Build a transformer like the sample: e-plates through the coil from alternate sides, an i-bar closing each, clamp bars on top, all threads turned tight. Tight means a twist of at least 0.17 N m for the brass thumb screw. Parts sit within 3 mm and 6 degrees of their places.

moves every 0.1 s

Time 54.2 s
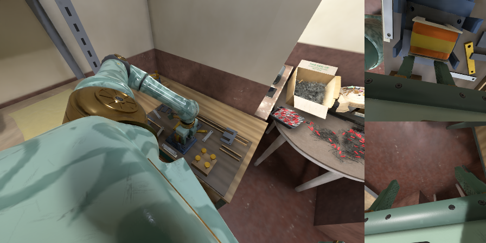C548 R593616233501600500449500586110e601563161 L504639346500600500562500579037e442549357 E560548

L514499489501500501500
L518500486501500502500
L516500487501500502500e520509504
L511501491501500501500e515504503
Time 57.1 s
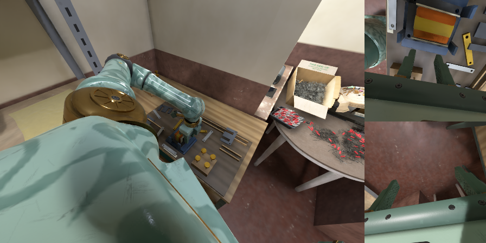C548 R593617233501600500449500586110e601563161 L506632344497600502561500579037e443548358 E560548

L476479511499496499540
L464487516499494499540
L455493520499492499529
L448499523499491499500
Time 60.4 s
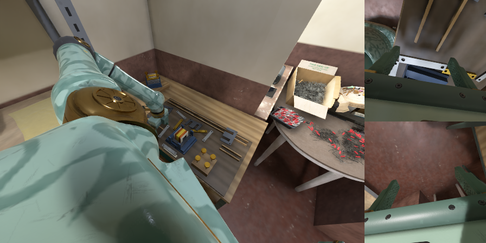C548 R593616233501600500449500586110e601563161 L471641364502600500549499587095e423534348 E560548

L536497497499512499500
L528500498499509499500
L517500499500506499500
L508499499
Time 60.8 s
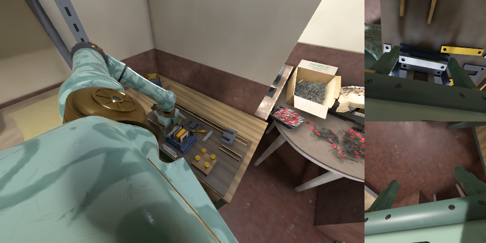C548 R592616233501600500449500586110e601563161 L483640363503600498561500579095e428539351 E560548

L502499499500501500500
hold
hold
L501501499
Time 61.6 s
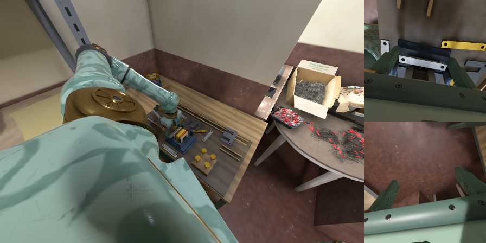C548 R593616233501600500449500586110e601563161 L485641362502600498562500579095e430540352 E560548

L505500495
L503501497
L501502499
hold
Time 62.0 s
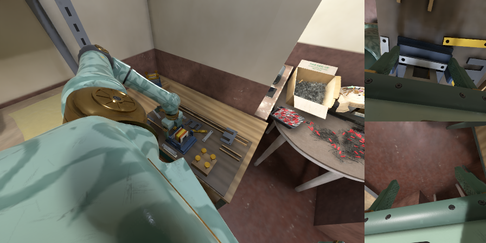C548 R593616233501600500449500586110e601563161 L487642361503600498562500579095e431541353 E560548

L500501500500500500510
L499500500500500500508
hold
L500500500
L499500500
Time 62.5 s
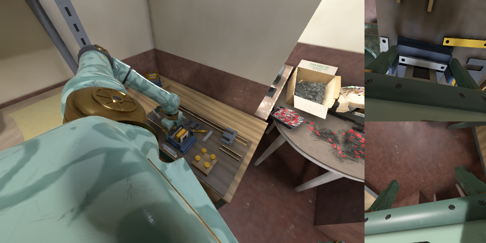C548 R593616233501600500449500586110e601563161 L486642361503600498562500579103e431541353 E560548

L496501502
L494502504500500501500
L495501503
L498500501
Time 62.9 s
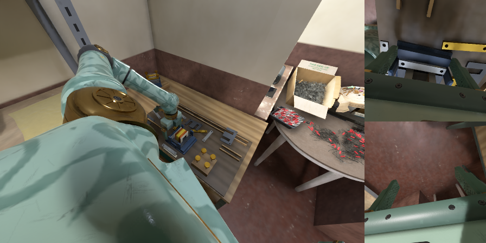C548 R593616233501600500449500586110e601563161 L485643362502600498562500579103e431540353 E560548

hold
L500500500500500500460
L500500500500500500460
L500500500500500500460
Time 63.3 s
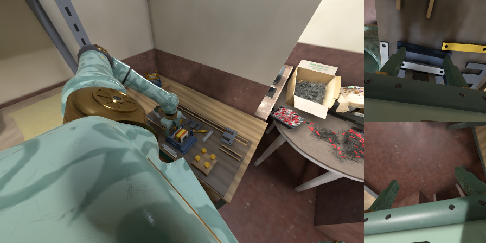C548 R593616233501600500449500586110e601563161 L485643362502600498562500579063e431541353 E560548

L500500500500500500487
L500499499
hold
L502500498
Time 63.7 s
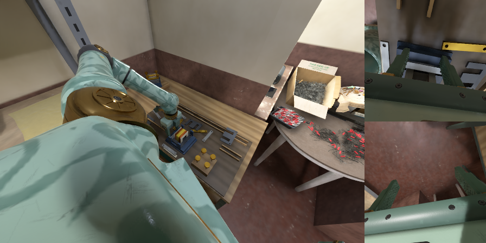C548 R593616233501600500449500586110e601563161 L485643362502600498562500579060e431540353 E560548

L504500497
L504500496
L504499497
L503499498
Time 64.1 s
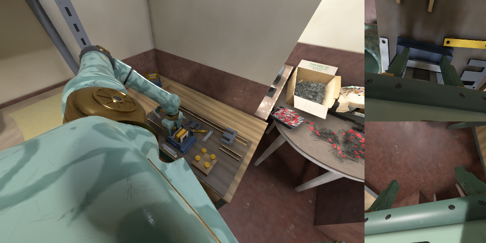C548 R593616233501600500449500586110e601563161 L486643361502600498562500579060e431541353 E560548

hold
L500500499
hold
hold
L498492501
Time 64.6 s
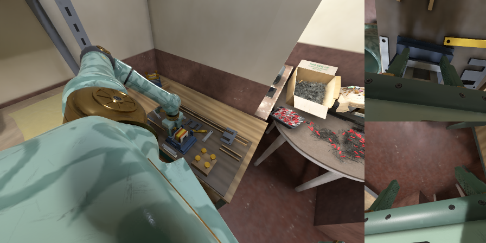C548 R593616233501600500449500586110e601563161 L487643361502600498562500579060e432541353 E560548

L498483502500501500500
L501474505500505500500
L505468508500511499478
L514472512500522499500
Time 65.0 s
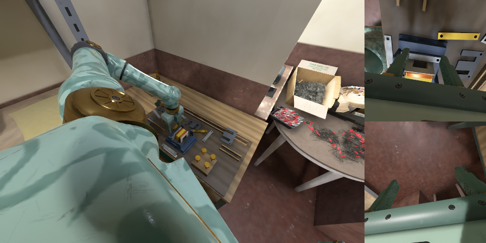C548 R593616233501600500449500586110e601563161 L487634362502600498566500575060e428537351 E560548

L523480516500533498500
L531490521499542498500
L535498523499547498500
L536506523499550498500
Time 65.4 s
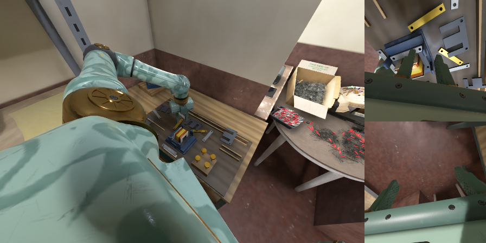C548 R593616233501600500449500586110e601563161 L500627371503600495598498521038e436542355 E560548

L535513522498550498500e541517514
L530522520498544498500
L526527518499537498500
L517525512500527499500
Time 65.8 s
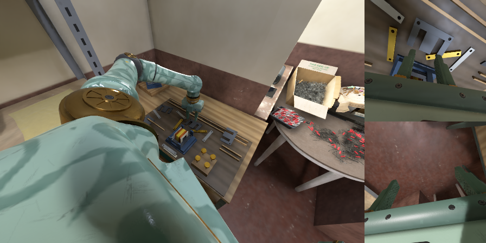C548 R593617233501600500449500586110e601563161 L514636380501599489589494455038e453550360 E560548

L510517507500516500500
L504508503501507500500
hold
hold
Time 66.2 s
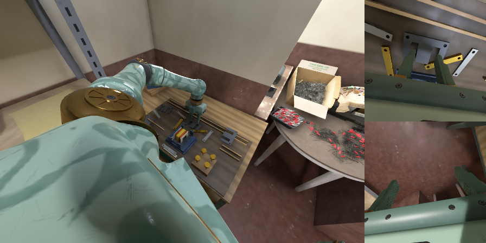C548 R593617233501600500449500586110e601563161 L517641382500599489581494442038e459553360 E560548

hold
hold
L499504499
L499508499
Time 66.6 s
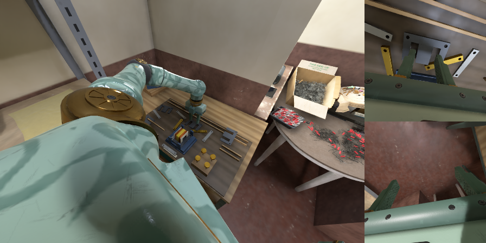C548 R593617233501600500449500586110e601563161 L516642382500599490581494442038e459554360 E560548

L499512499499500500500
L500514499
L500513498500500499500
L499509499
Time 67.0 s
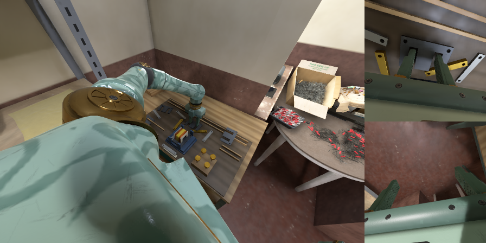C548 R592617233501600500449500586110e601563161 L516647382500599489581493442038e460556360 E560548

L499504499
L500501499500500500462
hold
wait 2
L500498500
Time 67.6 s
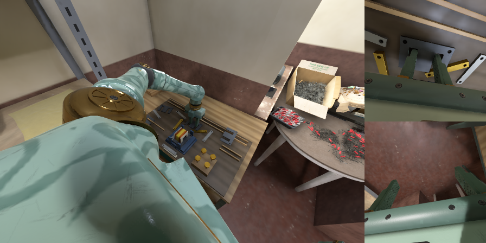C548 R593617233501600500449500586110e601563161 L516648381501599489581493442031e461557360 E560548

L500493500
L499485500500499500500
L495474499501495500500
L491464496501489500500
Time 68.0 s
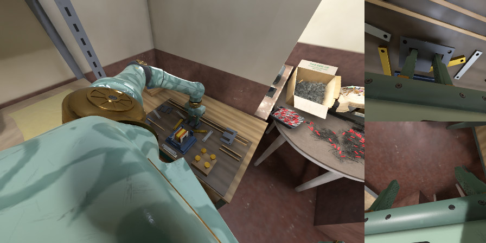C548 R592617233501600500449500586110e601563161 L515642381501599490583493445031e457554360 E560548

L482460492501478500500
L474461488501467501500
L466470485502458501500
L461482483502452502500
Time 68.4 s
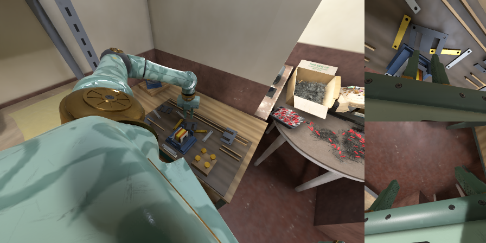C548 R593617233501600500449500586110e601563161 L507628377504600493598495480024e440543357 E560548

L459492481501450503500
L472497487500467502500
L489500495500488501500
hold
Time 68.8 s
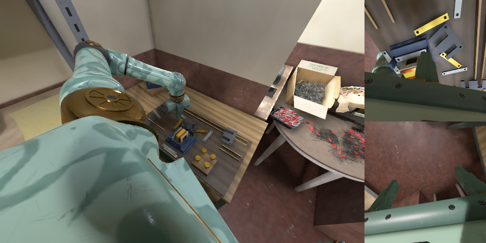C548 R593616233501600500449500586110e601563161 L493624371504600498593497536000e430538353 E560548

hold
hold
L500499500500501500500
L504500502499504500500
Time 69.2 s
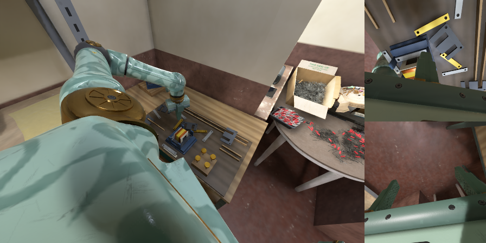C548 R593616233501600500449500586110e601563161 L493624371503600498593498536000e430538353 E560548

L510501505498509499500
L517507508497518499500
L523516512496525499538
L526526513495527499500
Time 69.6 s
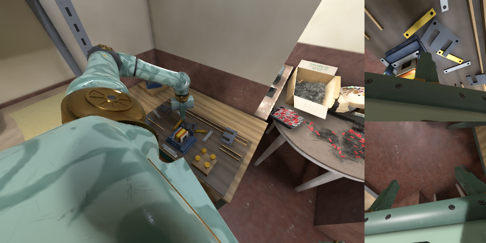C548 R593616233501600500449500586110e601563161 L499627374504600493599498516000e438543356 E560548

L525532513495526500500
L518528510497520500500
L511520506498513500500
L504510502499507500500
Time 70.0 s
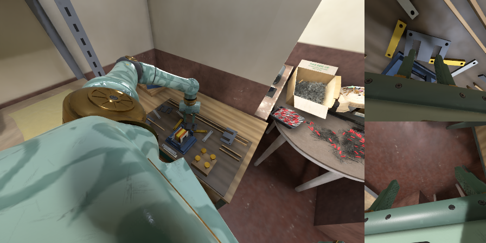C548 R592617233501600500449500586110e601563161 L509640379500599485598497480038e452552359 E560548

hold
L500500500
hold
L500500500
L500503500
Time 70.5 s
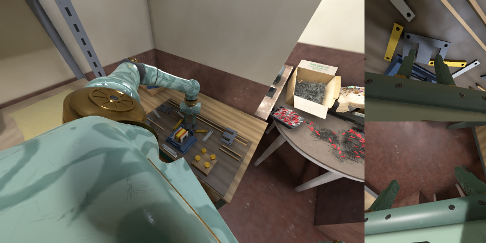C548 R593617233501600500449500586110e601563161 L509641380500599485598497478038e453553359 E560548

L500507499
L500511498
L500514498
L500512498
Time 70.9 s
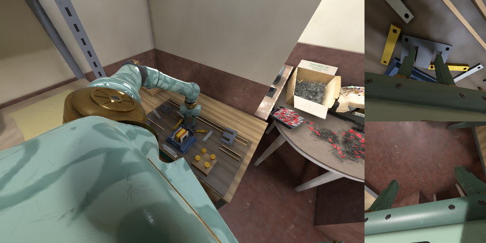C548 R593617233501600500449500586110e601563161 L509646379500599485598497478038e454555359 E560548

L500508499
L499504499
L499501499500500501462
hold
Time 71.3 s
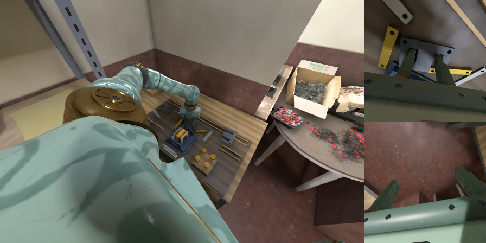C548 R593617233501600500449500586110e601563161 L509648379499599485598497479031e455556359 E560548

hold
hold
L500499500
L500493500
L500485500
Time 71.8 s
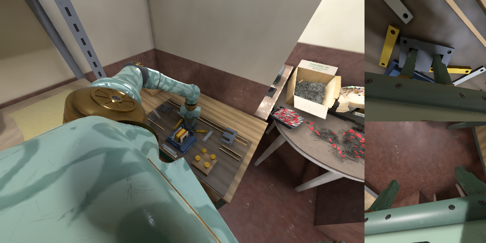C548 R593617233501600500449500586110e601563161 L509646379499599485598498478031e455555359 E560548

L500474500
L499464500500499500500
L495459498501494500500
L490461495502487500500
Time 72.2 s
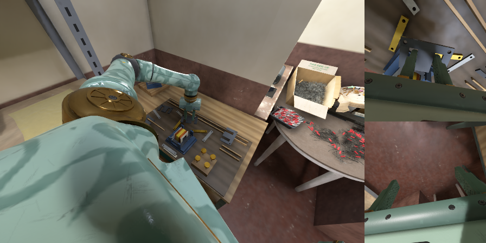C548 R593617233501600500449500586110e601563161 L508631378500599487599498485031e449549359 E560548

L480471490503477500500
L470481486504467500500
L464490483504460501500
L461496482504457502500
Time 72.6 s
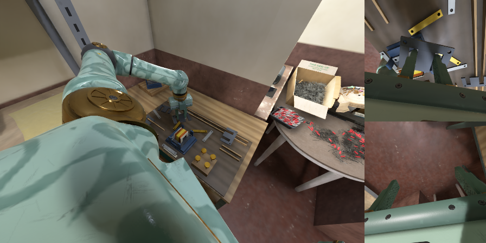C548 R593617233501600500449500586110e601563161 L497624373504600493596498529031e433540354 E560548

L463499482504459503500
L466500483503463504500e476488485
L475506488502473503500
L485514493501483502500
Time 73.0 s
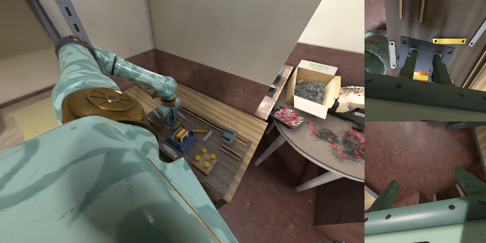C548 R593616233501600500449500586110e601563161 L482626366501600501565499576031e423534348 E560548

L493524496500492501500
L498529499
L499525499
L499517499
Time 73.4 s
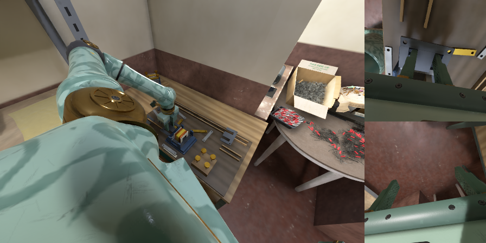C548 R592616233501600500449500586110e601563161 L481637365500600500561500579031e426537350 E560548

L500508499
hold
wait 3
L501499499
L502499498
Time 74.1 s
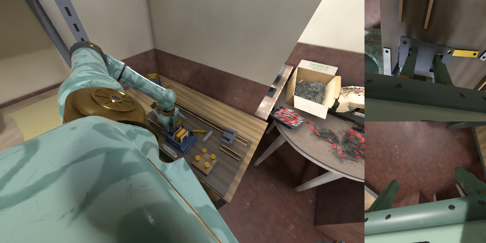C548 R593616233501600500449500586110e601563161 L481639365500600501562499579031e428538351 E560548

L503500497
L504500497
L504500496
L504500496
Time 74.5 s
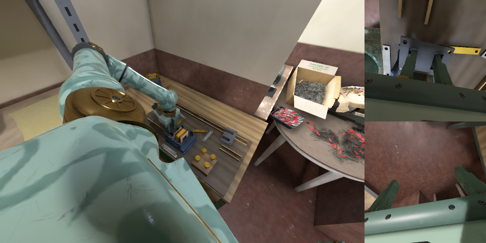C548 R593616233501600500449500586110e601563161 L483640364500600501562499579031e428539352 E560548

L504500496
L504500497
L504500497
L504500496
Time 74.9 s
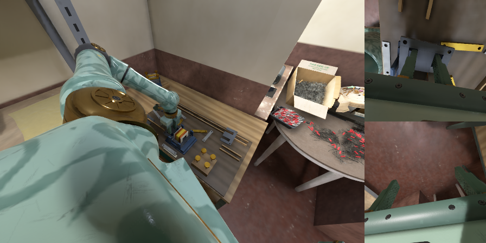C548 R593616233501600500449500586110e601563161 L484640363500600501562500579031e430540352 E560548

L504500496
L504500496
L505499496
L505499496
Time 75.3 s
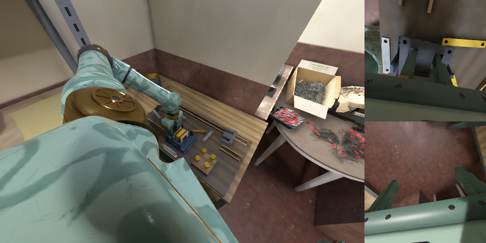C548 R593616233501600500449500586110e601563161 L486640361500600501562500579031e431540353 E560548

L504499497
L504499497
L505499496
L505499496
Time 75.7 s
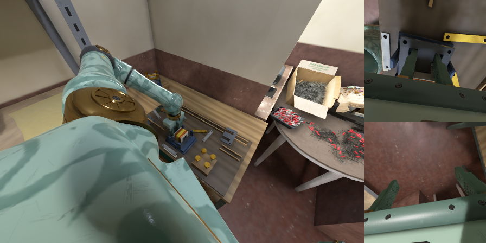C548 R593616233501600500449500586110e601563161 L488641359500600501562500579031e432541353 E560548

L505499496
hold
L502499499
hold
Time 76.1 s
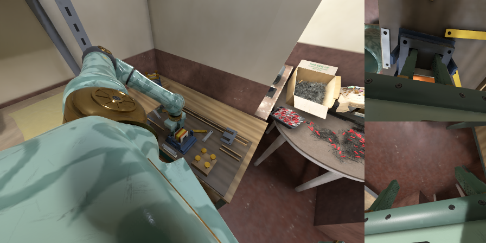C548 R593616233501600500449500586110e601563161 L489641358500600501562500579031e433542354 E560548

hold
L500499500
L500500500500500499510
L500500500500500499506
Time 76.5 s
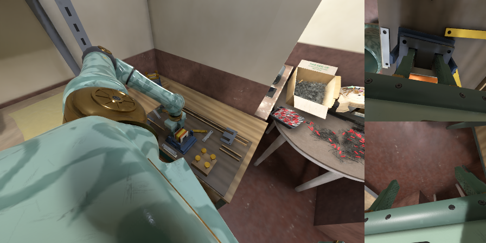C548 R593616233501600500449500586110e601563161 L490641358500600500562499579041e433542354 E560548

hold
hold
L499497500
L500491500
